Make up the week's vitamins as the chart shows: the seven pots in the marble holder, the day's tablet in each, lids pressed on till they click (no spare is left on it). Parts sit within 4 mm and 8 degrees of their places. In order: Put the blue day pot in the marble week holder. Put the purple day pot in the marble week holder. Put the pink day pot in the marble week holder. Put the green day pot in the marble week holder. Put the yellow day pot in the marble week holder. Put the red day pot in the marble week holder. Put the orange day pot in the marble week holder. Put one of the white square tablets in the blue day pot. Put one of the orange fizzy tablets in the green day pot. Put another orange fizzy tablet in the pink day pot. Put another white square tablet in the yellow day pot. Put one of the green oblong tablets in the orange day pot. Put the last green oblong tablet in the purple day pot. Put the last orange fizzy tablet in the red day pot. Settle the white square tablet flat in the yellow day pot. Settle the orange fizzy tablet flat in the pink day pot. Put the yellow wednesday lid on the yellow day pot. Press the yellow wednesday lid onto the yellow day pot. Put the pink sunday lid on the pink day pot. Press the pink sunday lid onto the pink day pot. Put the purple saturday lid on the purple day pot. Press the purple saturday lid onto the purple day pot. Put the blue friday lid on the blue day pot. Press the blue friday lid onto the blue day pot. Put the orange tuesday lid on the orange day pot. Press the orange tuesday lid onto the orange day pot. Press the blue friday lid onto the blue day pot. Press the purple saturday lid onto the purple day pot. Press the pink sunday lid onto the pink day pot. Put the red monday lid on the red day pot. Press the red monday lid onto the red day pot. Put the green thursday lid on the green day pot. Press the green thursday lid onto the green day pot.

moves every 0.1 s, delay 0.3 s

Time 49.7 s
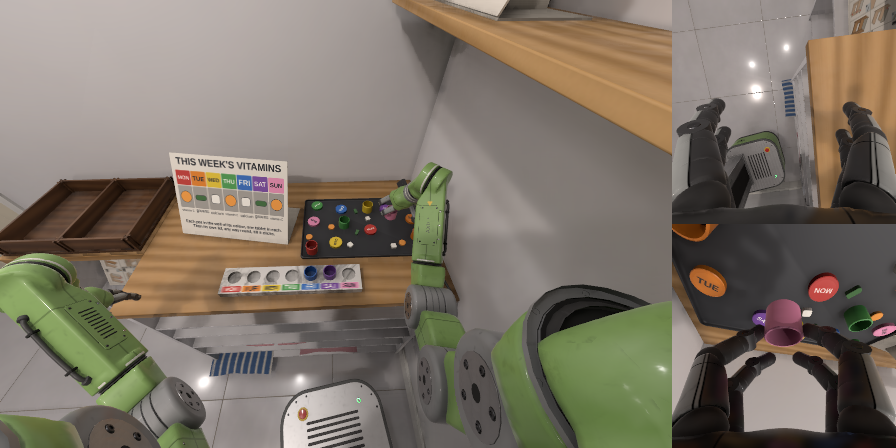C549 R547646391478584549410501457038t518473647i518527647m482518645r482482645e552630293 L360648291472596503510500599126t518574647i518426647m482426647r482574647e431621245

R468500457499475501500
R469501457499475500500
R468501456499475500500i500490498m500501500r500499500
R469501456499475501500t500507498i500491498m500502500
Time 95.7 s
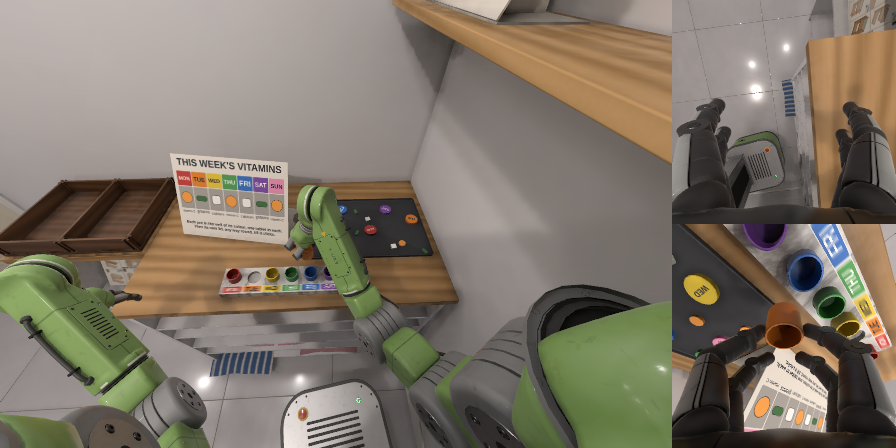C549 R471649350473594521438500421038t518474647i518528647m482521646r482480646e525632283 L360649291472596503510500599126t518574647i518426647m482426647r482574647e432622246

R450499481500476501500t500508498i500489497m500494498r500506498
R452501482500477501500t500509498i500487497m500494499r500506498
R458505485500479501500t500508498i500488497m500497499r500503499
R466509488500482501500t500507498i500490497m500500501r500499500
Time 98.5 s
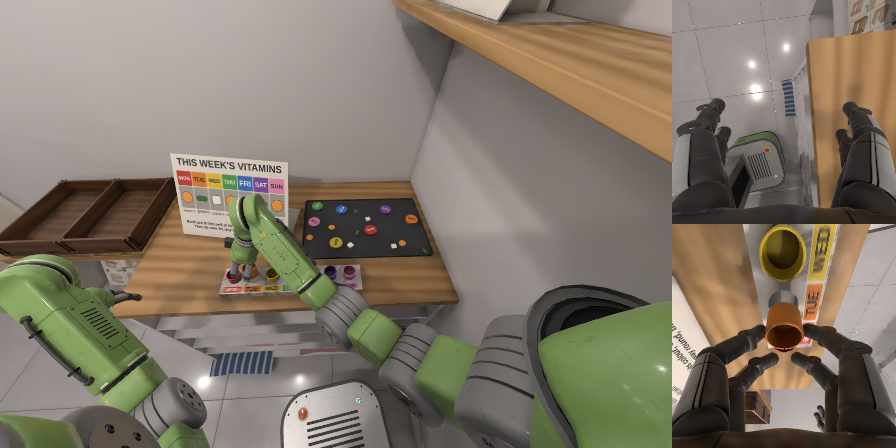C549 R430656335466594499503500400037t518474647i518527647m482516645r482485645e505624287 L360649291472596503510500599126t518574647i518426647m482426647r482574647e432622246

R501511499t500506499i500491498m500498499r500502499
R501506499t500508498i500489497m500495498r500505498
Ri500488497
Ri500489497
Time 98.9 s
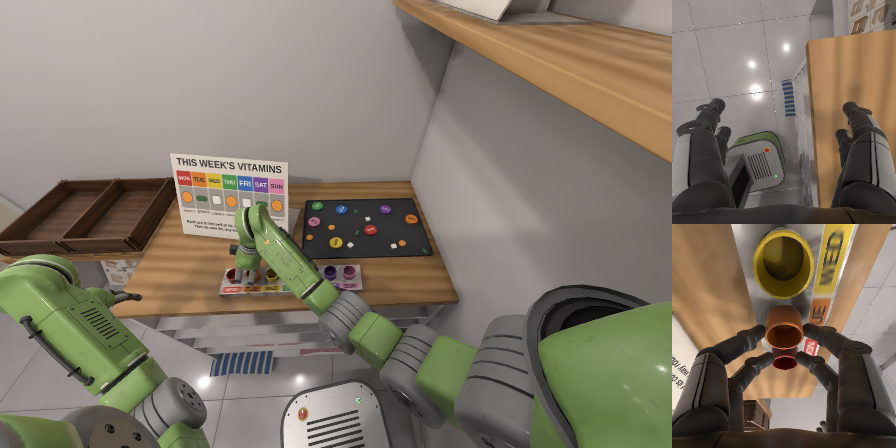C549 R430664335466594499503500400038t518474647i518528647m482521646r482480646e506627286 L360649291472596503510500599126t518574647i518426647m482426647r482574647e432622246

Ri500490498m500499500
Rt500506499i500491498m500501501r500499501
Ri500492498m500502501r500498501
Rt500505499i500492499m500502501r500498501
Rt500498501i500500501m500509503r500491503
Rt500481504i500517504m500526506r500474506
Rt500463503i500531503m500544504r500455504
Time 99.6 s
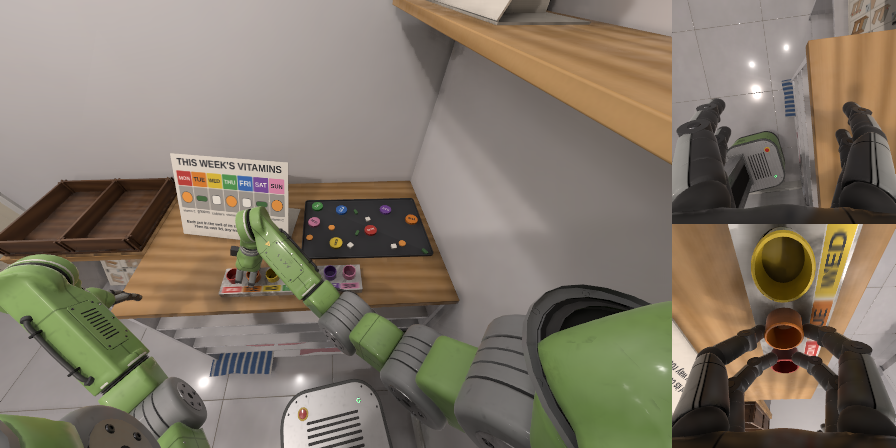C549 R430664335466594499503500400037t518474647i518527647m482517645r482484645e507627286 L360649291472596503510500599126t518574647i518426647m482426647r482574647e432622246

Rt500458499i500543499m500545499r500454499
Rt500473496i500533496m500529496r500470496
Rt500487496i500519496m500517496r500483496
Rt500494498
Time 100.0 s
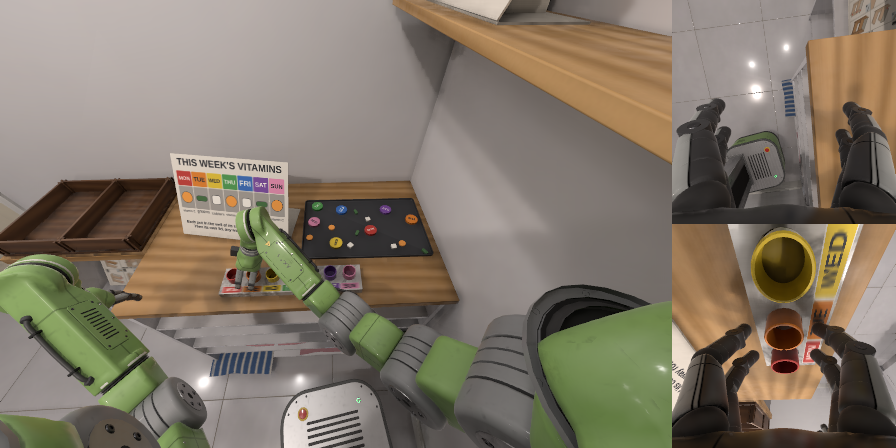C549 R430665335466594499503500400084t518447651i518547651m482550652r482451651e507627286 L360649291472596503510500599126t518574647i518426647m482426647r482574647e432622246

hold
Rt500500499m500500499r500499500
R502492500t500514500i500494500m500494500r500506500
R504481501i500488500m500488500r500512500
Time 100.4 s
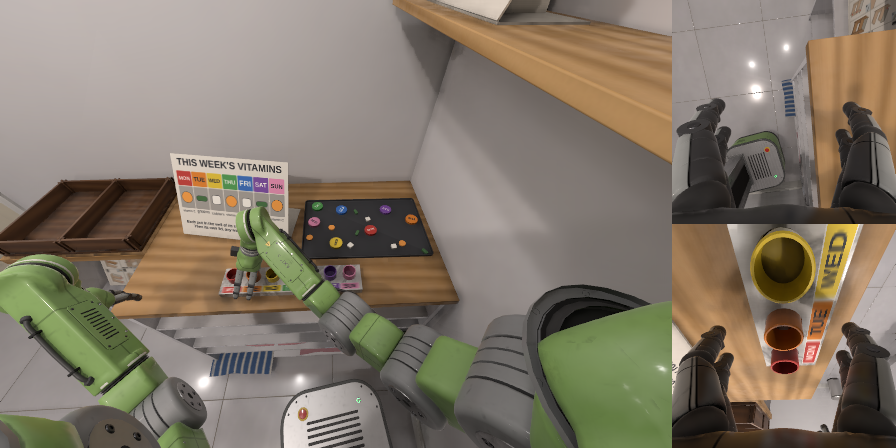C549 R430665335466594499503500400126t518426647i518573647m482574647r482427647e507627286 L360649291472596503510500599126t518574647i518426647m482426647r482574647e432622246

R514477509500504500500t500511500m500489500
R529483519500511499500t500506499i500490499m500489499r500510499
R541491527500515499500t500505500i500490500m500490500r500510500
R546497531500516499500t500504500i500489500m500489500r500511500
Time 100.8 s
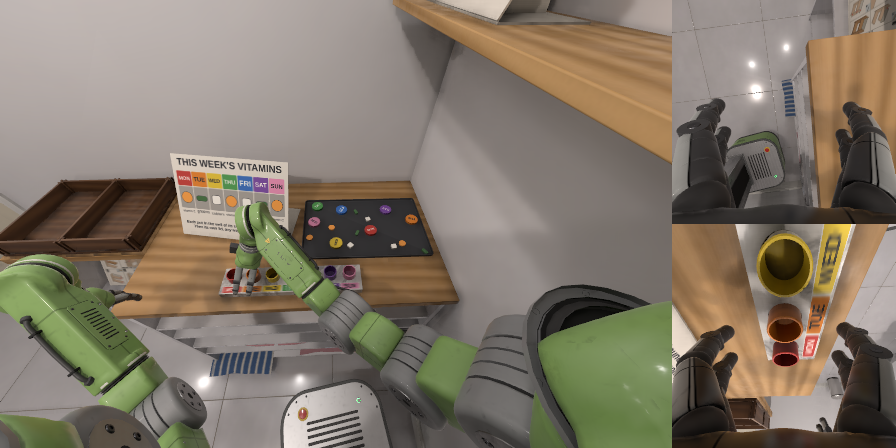C549 R431661335466594499503500400115t518437647i518567647m482568647r482433647e507627286 L360649291472596503510500599126t518574647i518426647m482426647r482574647e432622246

R547499532500517499500t500505500i500488500m500488500r500512500
R547499532499517499500t500506500i500489499m500489498r500511499
R547500532499516499500t500507500i500489494m500489493r500511494
R547500532500516498500t500508500i500488488m500488487r500512488
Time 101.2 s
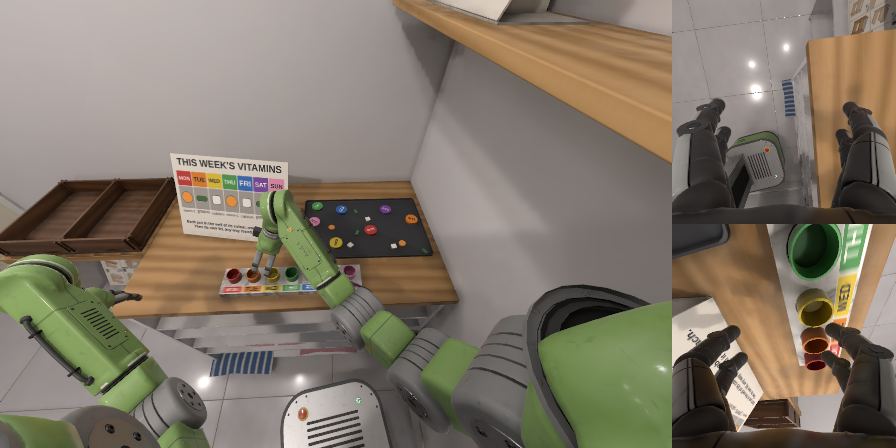C549 R448657348467594506481500402092t518444647i518553647m482552647r482447647e513628289 L360649291472596503510500599126t518574647i518426647m482426647r482574647e432622246

R548500531500517498500t500509497i500488485m500488486r500512485
R548499531500517499500t500509494i500489490m500489491r500511490
R548499531500516499500t500509491i500490495m500489496r500510495
R548500531500516499500t500510488i500491499m500491499r500509499
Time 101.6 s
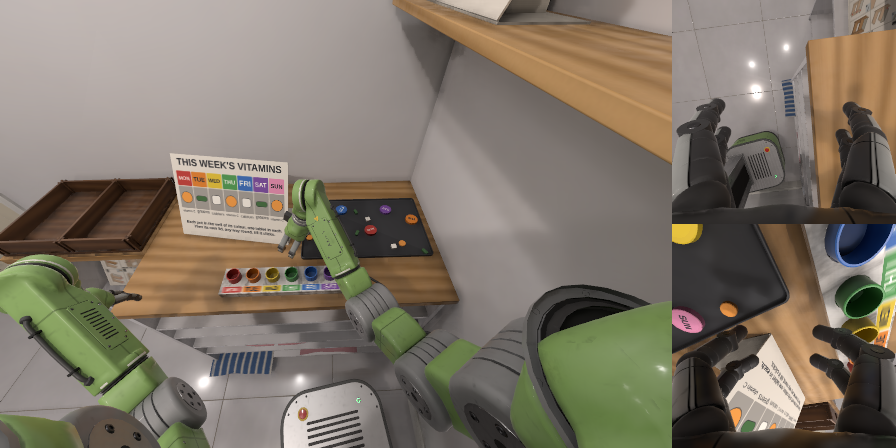C549 R465657360470595512461500408071t518452647i518539641m482538640r482461641e521629292 L360649291472596503510500599126t518574647i518426647m482426647r482574647e432622246

R548500531500517499500t500511490i500494499r500506499
R547499531500517499500t500509493i500496499
R548499531500516498500t500507498r500502500
R548499530500516499500t500507499i500499500r500501500
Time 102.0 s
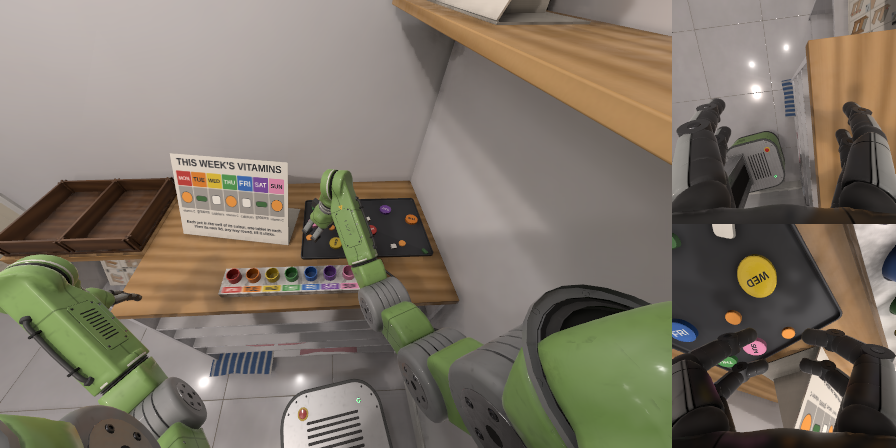C549 R485657373475595518440499420045t518465637i518526631m482525631r482474631e527628296 L360649291472596503510500599126t518574647i518426647m482426647r482574647e431622246

R548500530499517499500t500500499i500496499m500496498r500504499
R548500530499517499500t500502500i500500501m500500499r500501500
R546506529500516499500t500501499i500498499m500498499r500502499
R543515526500516499500t500503501i500502501m500502501r500499501
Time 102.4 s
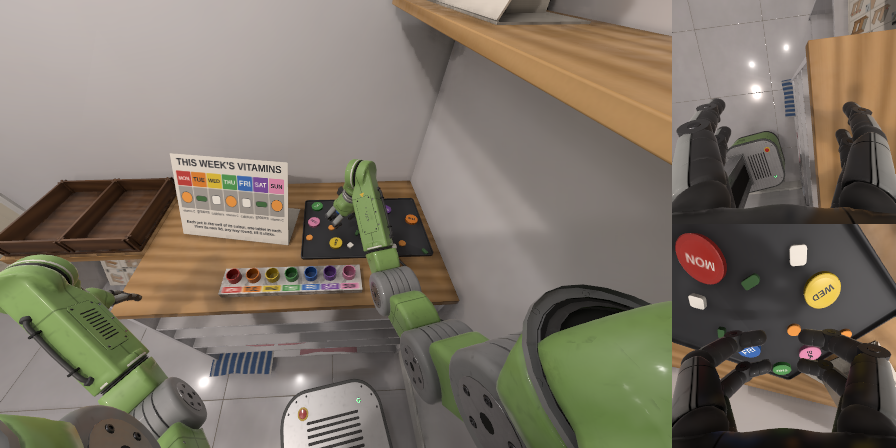C549 R507657388482596523421499439030t518476631i518522630m482522631r482478631e534625303 L360649291472596503510500599126t518574647i518426647m482426647r482574647e431622245

R535520521500515499500i500501500r500499500
R527520516501512499500
R517514510501508499500r500499500
R507506503
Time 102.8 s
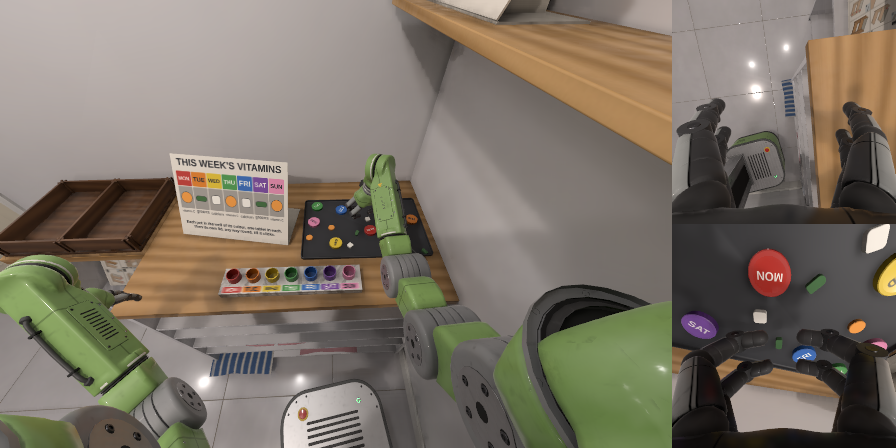C549 R526661400488596524409499459027t518478630i518521630m482521630r482479630e540621310 L360649291472596503510500599126t518574647i518426647m482426647r482574647e431622245

R501501500
hold
hold
hold
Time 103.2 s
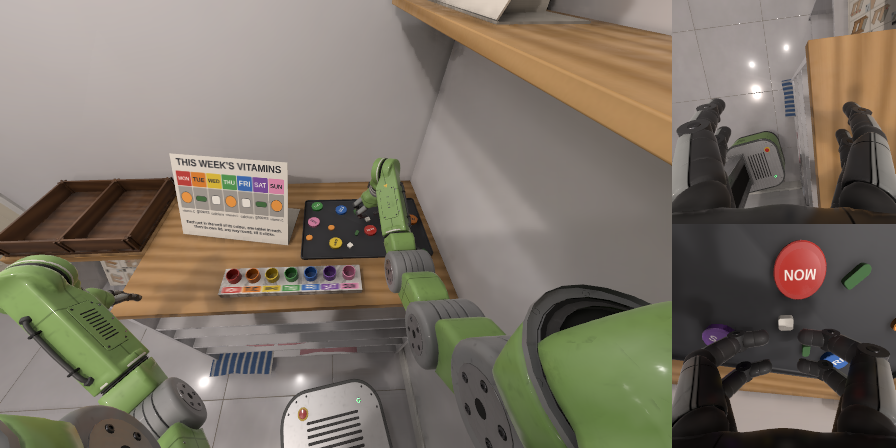C549 R532667404492596526405500468027t518478631i518522631m482522631r482478630e542621312 L360649291472596503510500599126t518574647i518426647m482426647r482574647e431622245

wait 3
R500499498
hold
hold
R500500500
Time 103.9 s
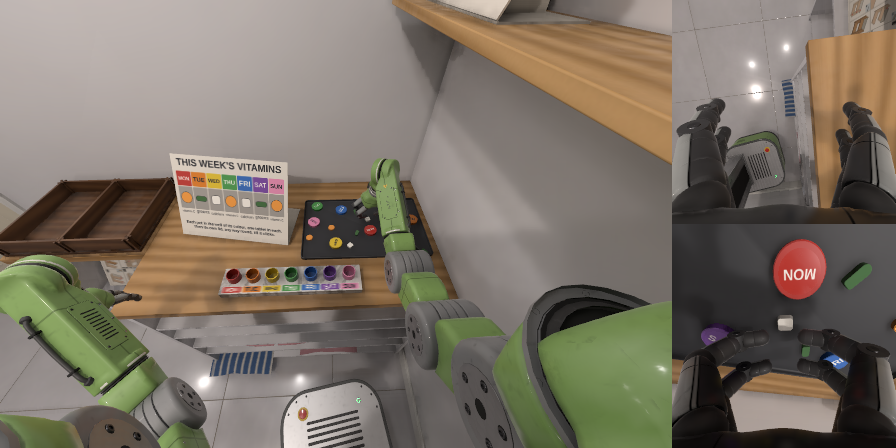C549 R532667404492596526405500468027t518478631i518522631m482522631r482478630e542621312 L360649291472596503510500599126t518574647i518426647m482426647r482574647e431622245

R498507502500501501500
R497514504500502501500
R497519504
R499519502
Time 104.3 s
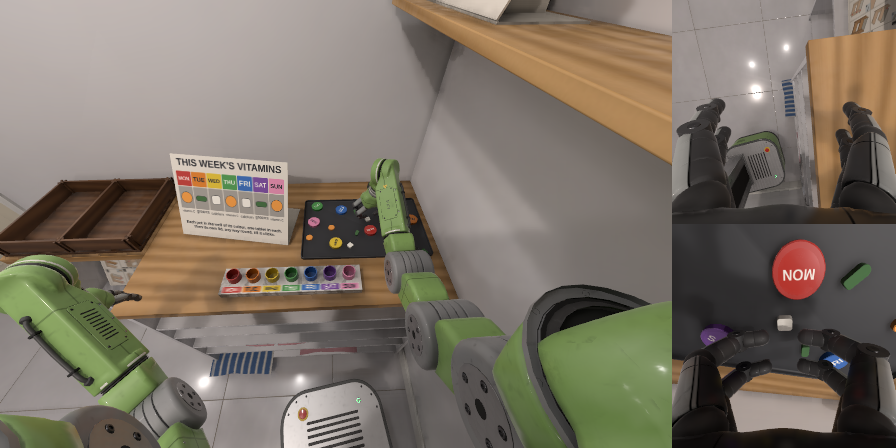C549 R532667405492596526405500468027t518478631i518522631m482522631r482478630e542621312 L360649291472596503510500599126t518574647i518426647m482426647r482574647e431622245

R500513501
R501507499
Rt500499500
R500503498
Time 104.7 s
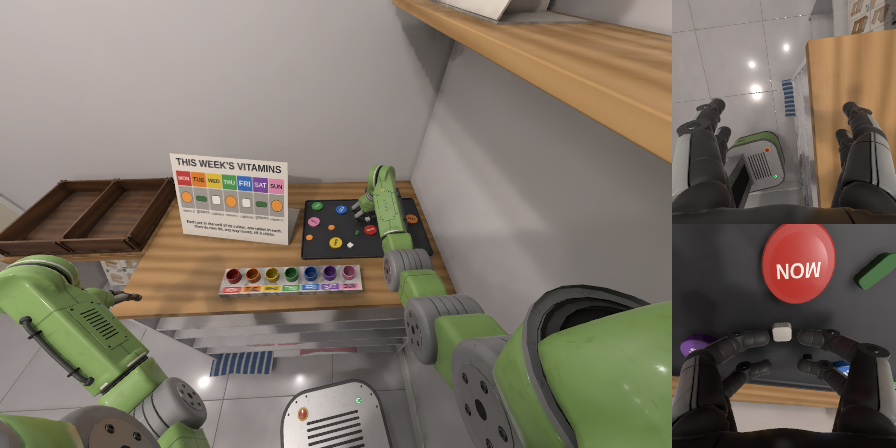C549 R531675406491596526405500470027t518478631i518522631m482522631r482478630e542621313 L360649291472596503510500599126t518574647i518426647m482426647r482574647e431622245

Ri500501501
Rt500499501
hold
Ri500502502
Rt500502501i500499501m500497500r500503500
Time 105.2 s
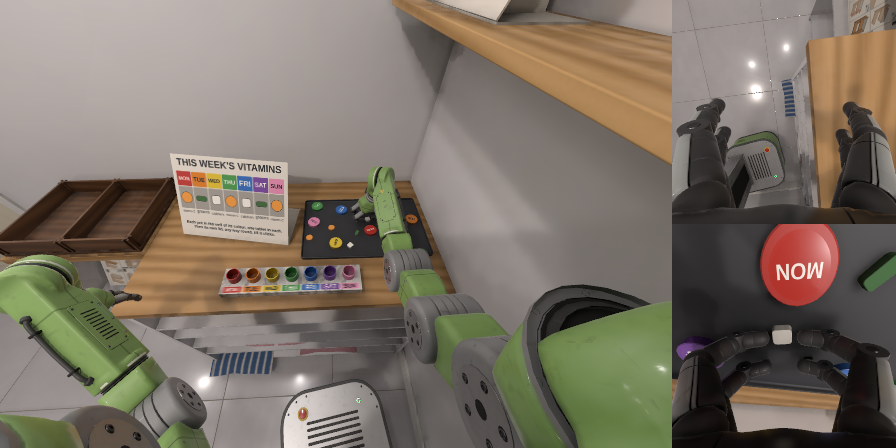C549 R531675407492596526405500469027t518478630i518521630m482522631r482478630e542621314 L360649291472596503510500599126t518574647i518426647m482426647r482574647e431622246

Rt500508501i500493501m500495500r500505500
Rt500509501i500496501m500495500
Rt500503501i500496501m500495500r500505500
Rt500495501i500501501m500495500r500505500
Rm500495500r500505500
Rt500499500i500498500m500498499r500502499
Rt500504499i500493498m500495497r500504497
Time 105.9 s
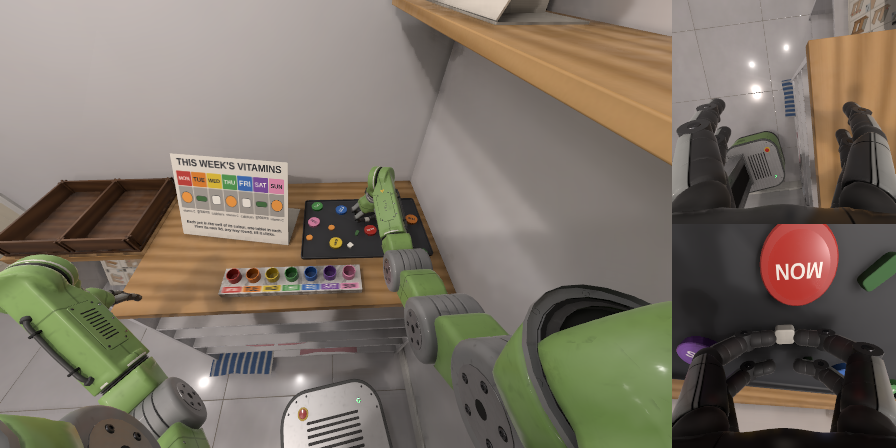C549 R531675407492596526405500470016t518485630i518517630m482517631r482483630e542621314 L360649291472596503510500599126t518574647i518426647m482426647r482574647e431622246

R502502499t500506498i500491497m500493496r500506496
R501498499
R501493498t500505498i500492497r500504498
R501485499t500505499i500493498m500499500r500501500
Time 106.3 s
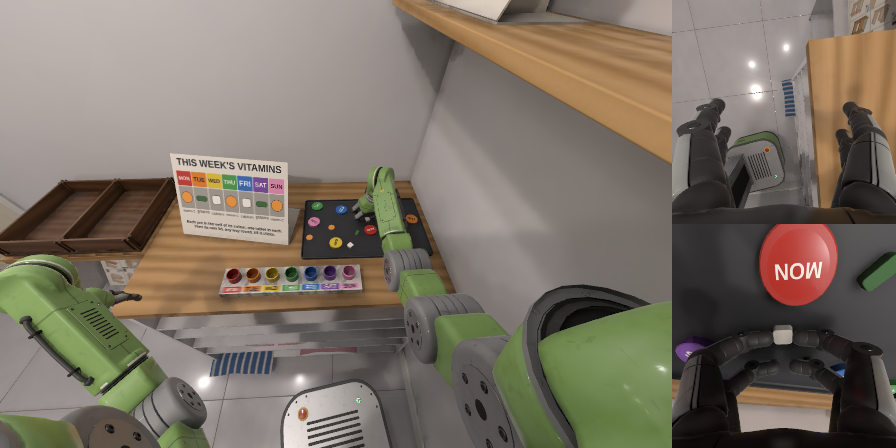C549 R531675407491596526405500470018t518483629i518516630m482513630r482487630e542621314 L360649291472596503510500599126t518574647i518426647m482426647r482574647e431622246

R501479499t500503500i500496499m500502502r500498502
R500473498500498500500m500503502r500497502
R498469496500495500500
R493469490500489500500t500503498
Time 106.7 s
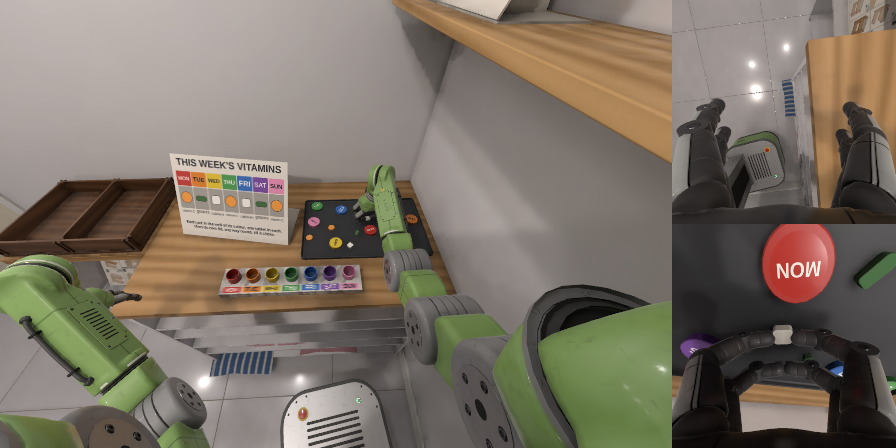C549 R531673406491596526405500470014t518484630i518515630m482507627r482492627e542621313 L360649291472596503510500599126t518574647i518426647m482426647r482574647e431622245

R485474482500483500500t500504498i500495498m500500499r500501500
R476484471500480500500i500494497m500498499r500502499
R469493463499480500500t500505498i500493497r500503499
R465499457499479500500t500505497i500492496m500497498
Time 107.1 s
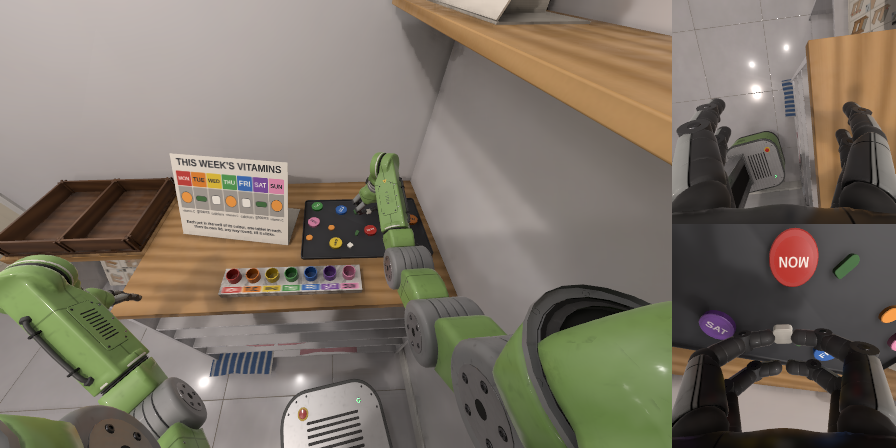C549 R529661405489596526407500462015t518484631i518515630m482509629r482490629e542619313 L360649291472596503510500599126t518574647i518426647m482426647r482574647e431622245

R465500456499479500500t500506497i500491496r500503499
R465501456499479500500m500498499
R465501456499479500500
R466501456499478500500i500492496r500501499
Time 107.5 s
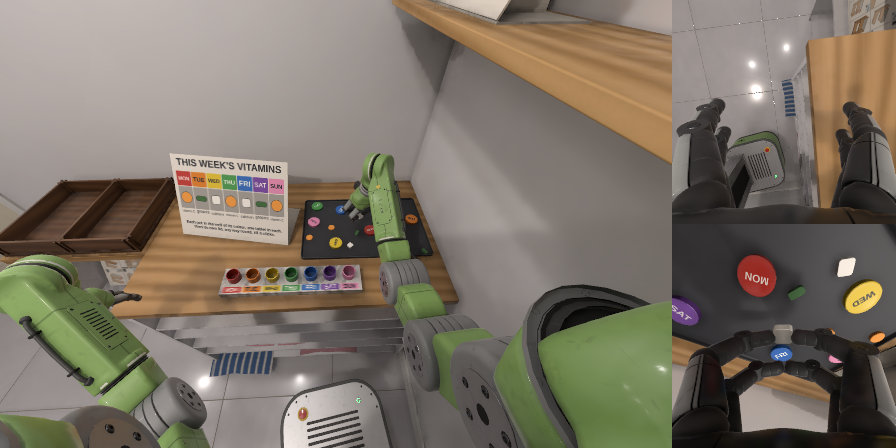C549 R517656391483596522422500437014t518484630i518515630m482508628r482492628e538624305 L360649291472596503510500599126t518574647i518426647m482426647r482574647e431622245

R466500456499478500500
R466500455499479500500
R466500455499479500500t500505497i500493497m500500501r500499500
R466500455499479501500
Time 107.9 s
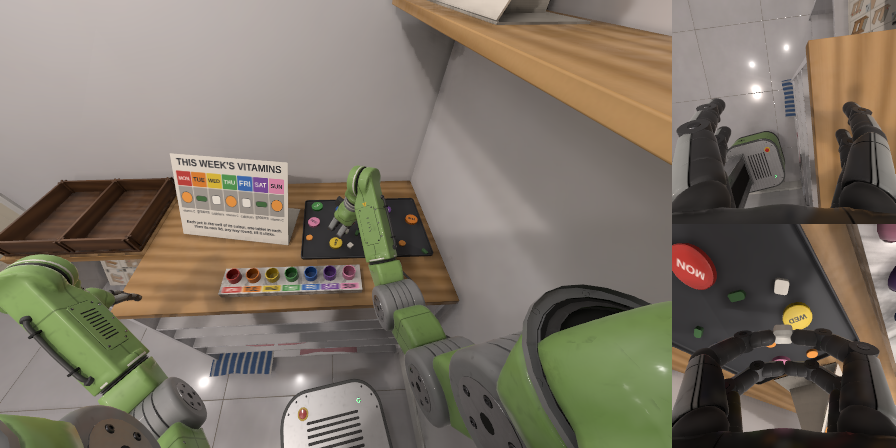C549 R504657375478596517441501419014t518485630i518515630m482507627r482493627e535629295 L360649291472596503510500599126t518574647i518426647m482426647r482574647e431622246

R467501455499479501500t500504498
R469501457499479500500
R472503460499480500500
R479511470499484500500
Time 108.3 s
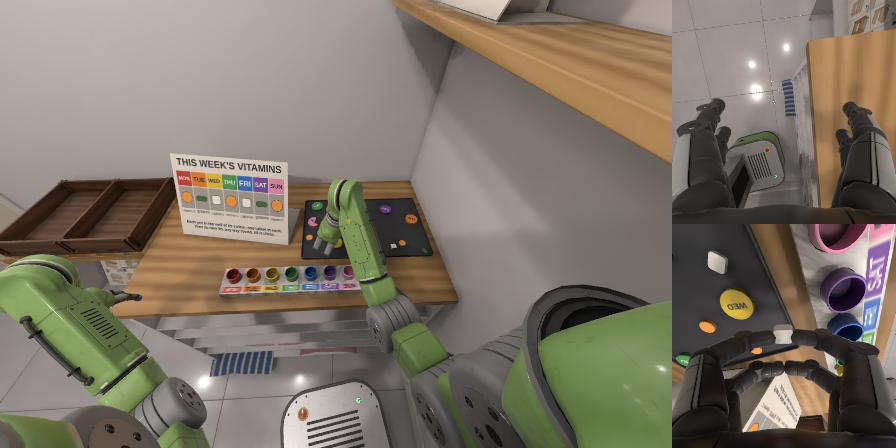C549 R488657355474596509471501404014t518485630i518515630m482507628r482492627e531631286 L360649291472596503510500599126t518574647i518426647m482426647r482574647e431622246

R487517481499489501500i500494497m500501500
R495515491t500503498i500495498r500499501
R499508496t500502499i500497499m500503501r500497502
R501503499500500500500m500503501
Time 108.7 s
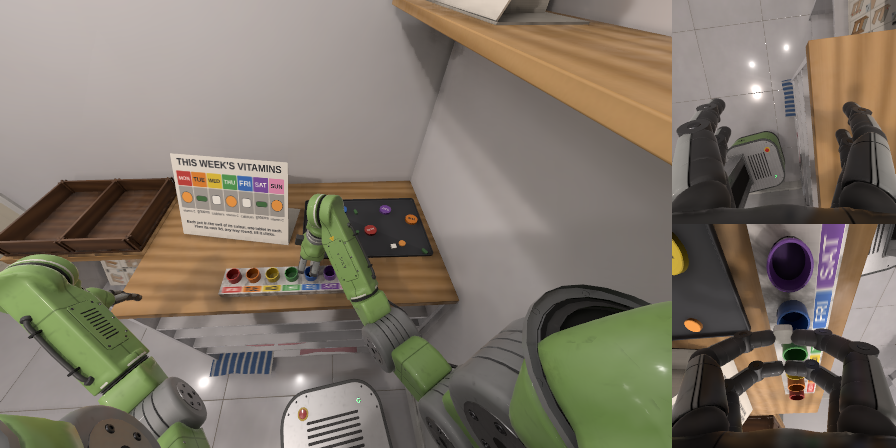C549 R476659339473596501498500400014t518484630i518515630m482507628r482492627e529632279 L360649291472596503510500599126t518574647i518426647m482426647r482574647e432622246

R501501499
Ri500496498m500501500
hold
hold
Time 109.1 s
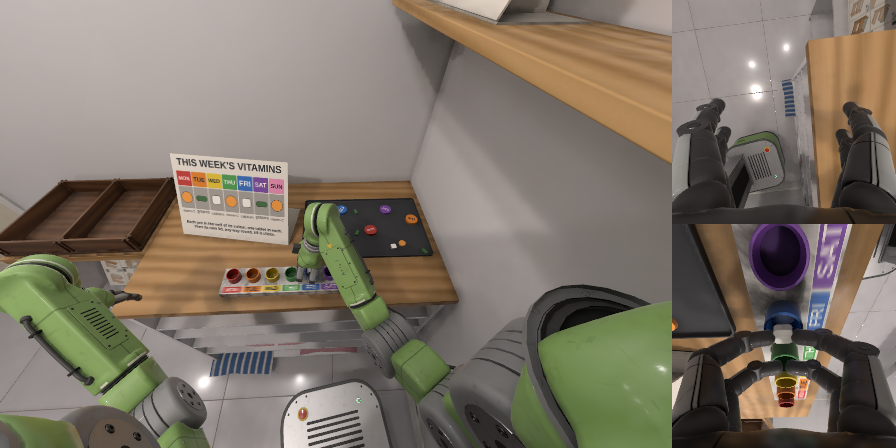C549 R475663336472596499503500400015t518484631i518515631m482509629r482490629e529634277 L360649291472596503510500599126t518574647i518426647m482426647r482574647e431622246

Rr500501500
hold
R502500500
hold
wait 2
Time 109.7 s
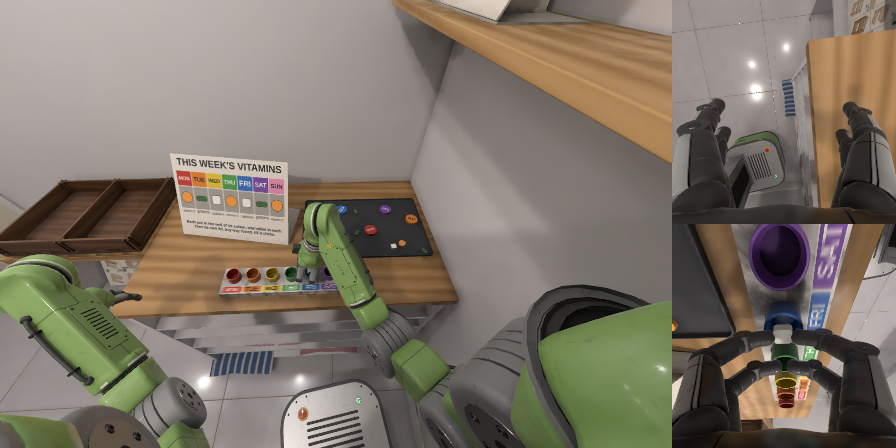C549 R475663336473596499503500400015t518484631i518515631m482510629r482490629e529634277 L360649291472596503510500599126t518574647i518426647m482426647r482574647e431622246

Rt500502499i500498499
R501499499t500500501i500499500
Rt500499500i500501500m500501500r500499500
R501498499t500498500i500502500m500502500r500498500
R498493499t500498499i500503500m500503500r500497500
R494488499t500497499m500504500r500496500
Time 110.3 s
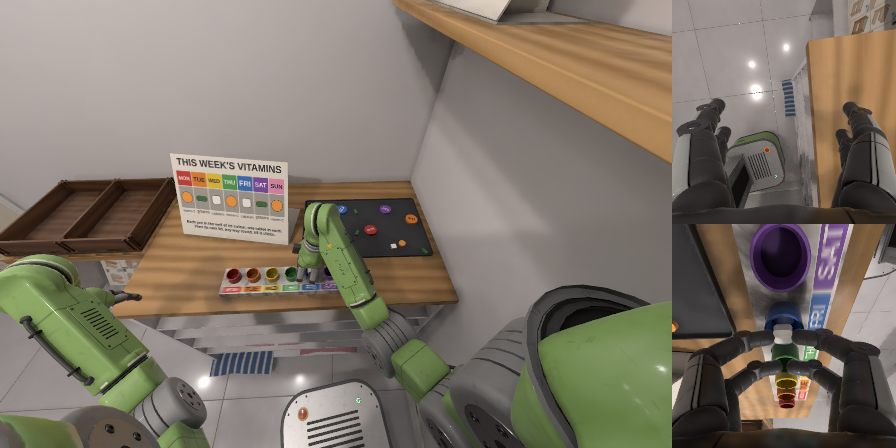C549 R475663336473596499503500400016t518483631i518516631m482510629r482490629e529634277 L360649291472596503510500599126t518574647i518426647m482426647r482574647e431622246

R492486499t500495500i500505500m500509501r500491501
R492486499t500497500r500491501
R495489499m500506501
Rm500503501
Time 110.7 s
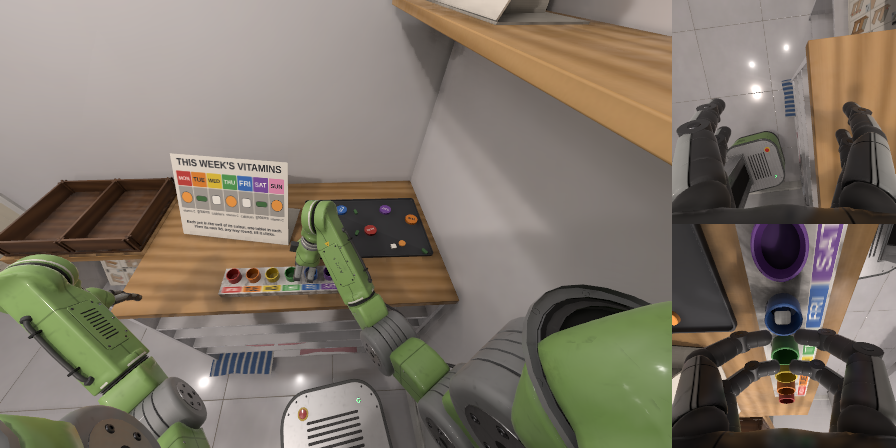C549 R473660336473596499503500400022t518480630i518518631m482514629r482487629e528633278 L360649291472596503510500599126t518574647i518426647m482426647r482574647e431622246

hold
R501499499
Rm500501500
hold
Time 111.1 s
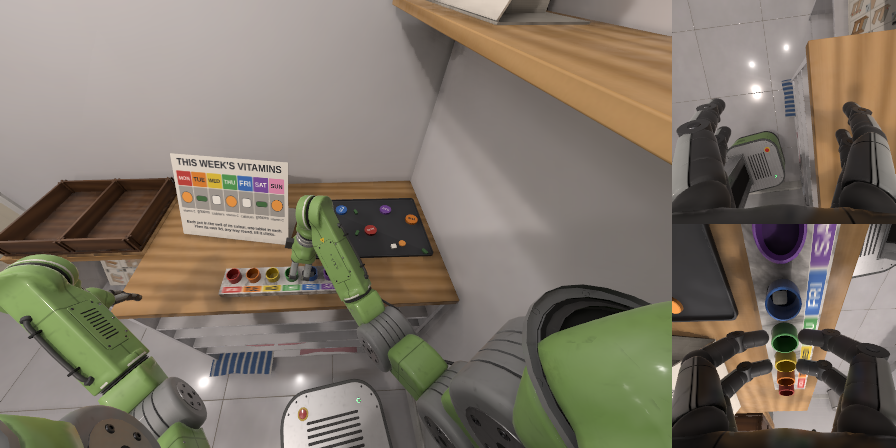C549 R471657336473596499503500400028t518478630i518522631m482521630r482479630e527631279 L360649291472596503510500599126t518574647i518426647m482426647r482574647e432622246

R501500501t500498500i500502499m500503500r500497500
R504500509500501500500t500497500i500503499m500503500r500496500
R508500519500503499500i500503500m500503500r500497500
R513500530500506498500
R516499538500508498500
R517499543501508498500
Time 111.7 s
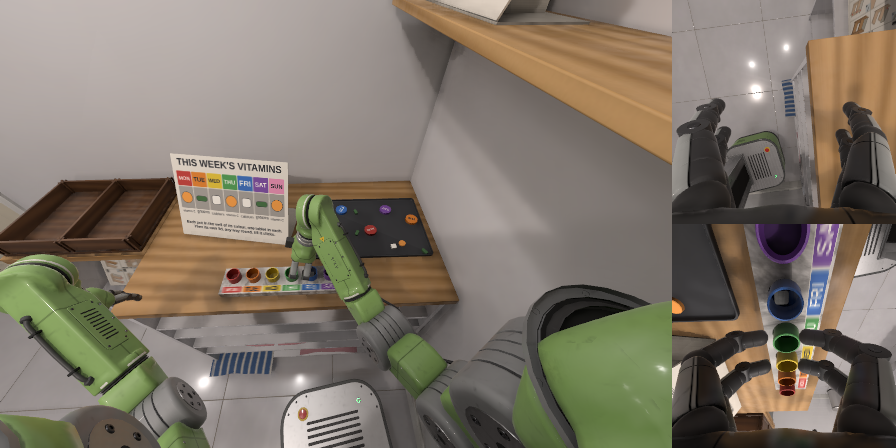C549 R471657338473596499502500400031t518476630i518523630m482523630r482477630e526631281 L360649291472596503510500599126t518574647i518426647m482426647r482574647e432622246

R518499546501509498500
R518500546501509498500
R519500547501509498500
R519500547500509498500
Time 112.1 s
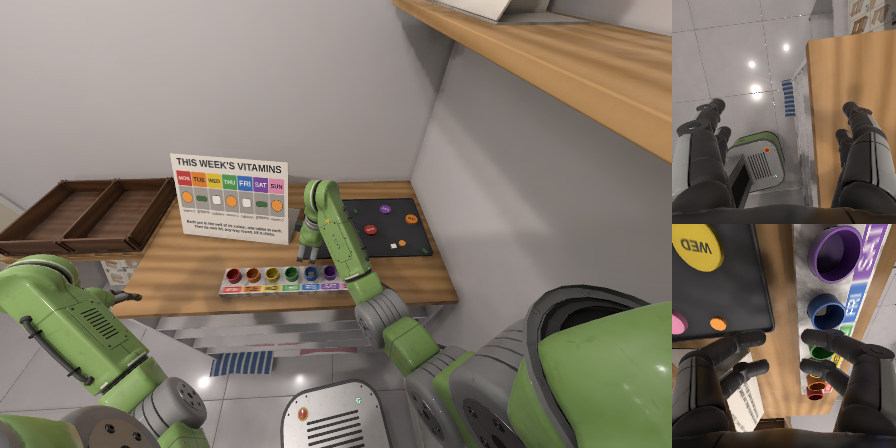C549 R477657353476597501493499400034t518475630i518525631m482525631r482475630e525627290 L360649291472596503510500599126t518574647i518426647m482426647r482574647e431622246

R519502546500510497500
R517509542501510497500
R515517537501509498500
R512519530501507499500
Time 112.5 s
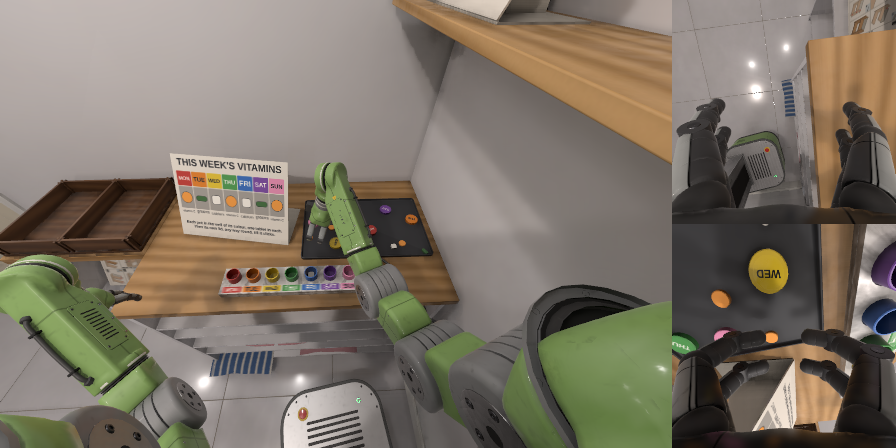C549 R484658373479598503480499402034t518475630i518525631m482525631r482475630e525621303 L360649291472596503510500599126t518574647i518426647m482426647r482574647e432622245

R509516521501506499500
R506509511
R503503503
R501500500
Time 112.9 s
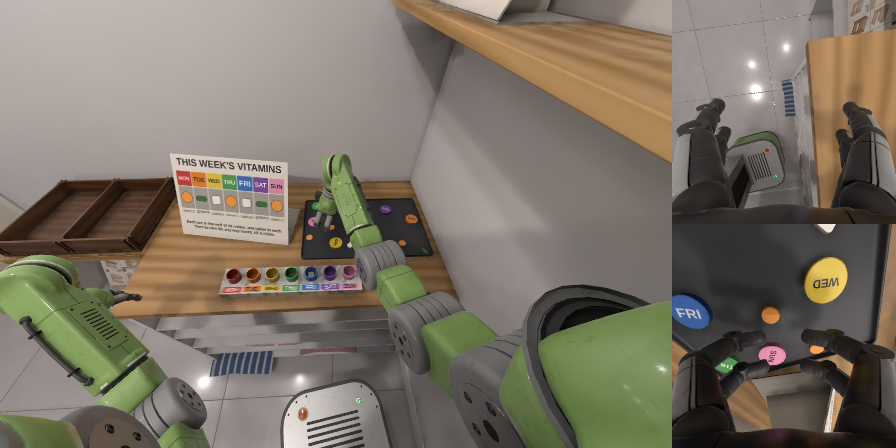C549 R491664389483598504468498405034t518475630i518525631m482525631r482475630e525614314 L360649291472596503510500599126t518574647i518426647m482426647r482574647e432622245

hold
hold
hold
hold
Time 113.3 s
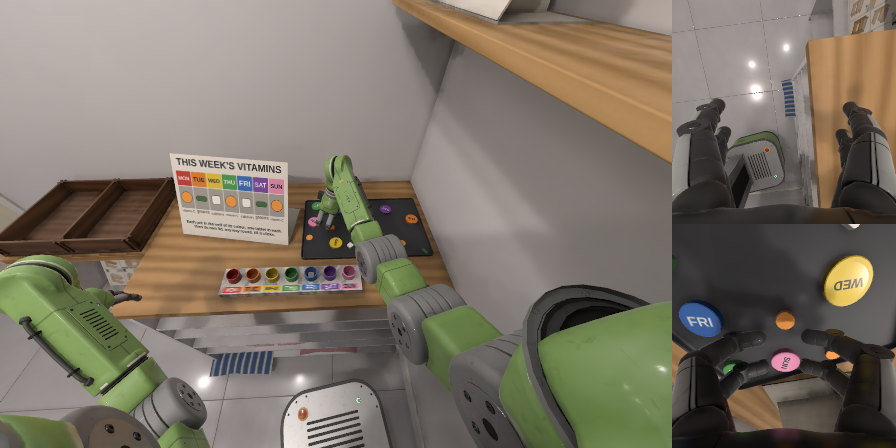C549 R492666393484599505465499406034t518475630i518525631m482525631r482475630e526612316 L360649291472596503510500599126t518574647i518426647m482426647r482574647e432622245

R500502499500503500500
R500505499501506500500
R500507499501508500500
R500509499500509500500
R500512500500507500500
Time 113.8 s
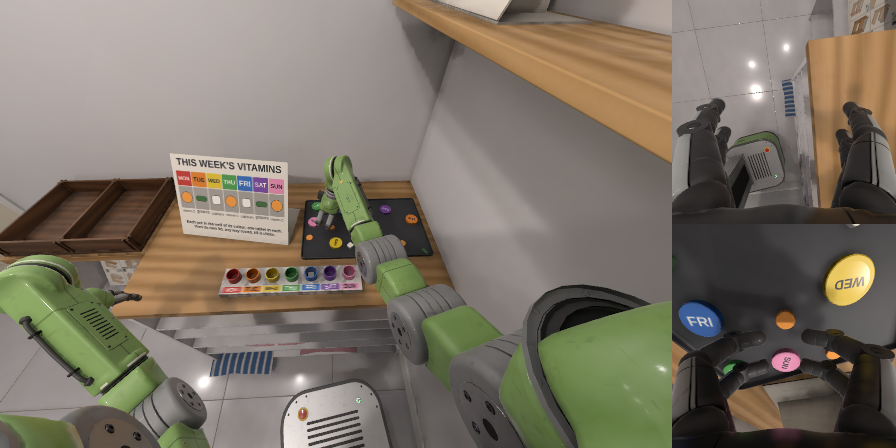C549 R492667393484599506464500407034t518475630i518525631m482525631r482475630e525613315 L360649291472596503510500599126t518574647i518426647m482426647r482574647e432622245

R500515499
R500511499
R500506499
hold
